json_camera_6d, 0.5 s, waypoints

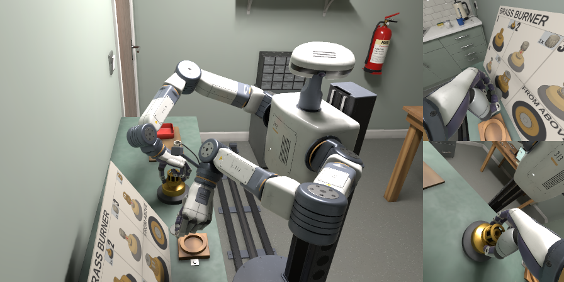R -134 132 1190, -5 87 49, 93 -13 33, 52, tips 15 13 124, 23 80 125, 6 81 126, -10 40 66, -22 39 59. L -90 232 876, -48 77 41, -4 -49 87, 3, tips 18 -33 106, 18 -58 108, 6 -45 63, -10 -43 56, -22 -42 51. Base. Camera 772, 5 -87 -49
{"right": {"position": [-0.134, 0.132, 1.190], "rotation": [-0.353, -0.473, 0.807, 0.934, -0.133, 0.331], "gripper": 0.052, "thumb": [0.015, 0.013, 0.124], "index": [0.023, 0.080, 0.125], "middle": [0.006, 0.081, 0.126], "ring": [-0.010, 0.040, 0.066], "little": [-0.022, 0.039, 0.059]}, "left": {"position": [-0.090, 0.232, 0.876], "rotation": [-0.876, -0.399, -0.270, -0.044, -0.492, 0.869], "gripper": 0.003, "thumb": [0.018, -0.033, 0.106], "index": [0.018, -0.058, 0.108], "middle": [0.006, -0.045, 0.063], "ring": [-0.010, -0.043, 0.056], "little": [-0.022, -0.042, 0.051]}, "base": [0.000, 0.000, 0.000]}

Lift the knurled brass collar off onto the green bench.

{"right": {"position": [-0.133, 0.132, 1.191], "rotation": [0.654, -0.337, 0.677, 0.754, 0.354, -0.553], "gripper": 0.052, "thumb": [0.015, 0.014, 0.124], "index": [0.023, 0.080, 0.125], "middle": [0.006, 0.081, 0.126], "ring": [-0.010, 0.040, 0.066], "little": [-0.021, 0.040, 0.058]}, "left": {"position": [-0.090, 0.232, 0.876], "rotation": [-0.876, -0.399, -0.270, -0.044, -0.492, 0.870], "gripper": 0.000, "thumb": [0.018, -0.037, 0.105], "index": [0.019, -0.053, 0.105], "middle": [0.006, -0.045, 0.063], "ring": [-0.010, -0.042, 0.056], "little": [-0.021, -0.041, 0.052]}, "base": [0.000, 0.000, 0.000]}
